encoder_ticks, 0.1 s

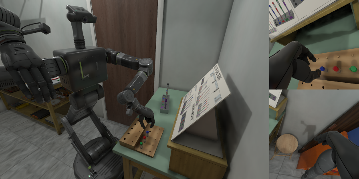R joints 108 80 -62 118 -90 98 -142, 371 -364 435, 0 0 -100, 100 0 0, 96, tips 15 -12 123, 21 106 124, 4 106 125, -13 107 122, -28 104 102. L joints 84 8 -105 88 48 -96 124, 504 24 92, 5 5 -100, -78 -62 -7, 13, tips 15 -27 125, 15 -66 125, 6 -43 74, -10 -40 66, -22 -39 60. Torso joints 299. Base. Camera 797 -464 589, -56 72 -42, 79 61 -2
3275,2954,1342,3391,1025,3164,427,96,15,-12,123,21,106,124,4,106,125,-13,107,122,-28,104,102,3006,2134,849,3045,2597,952,3459,13,15,-27,125,15,-66,125,6,-43,74,-10,-40,66,-22,-39,60,299,0,0,2048

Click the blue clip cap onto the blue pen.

3276,2953,1343,3391,1026,3165,428,96,15,-12,123,21,106,124,4,106,125,-13,107,122,-28,104,102,2993,2131,843,3035,2584,961,3464,13,15,-27,124,15,-67,126,6,-44,74,-10,-40,66,-21,-39,60,299,0,0,2048
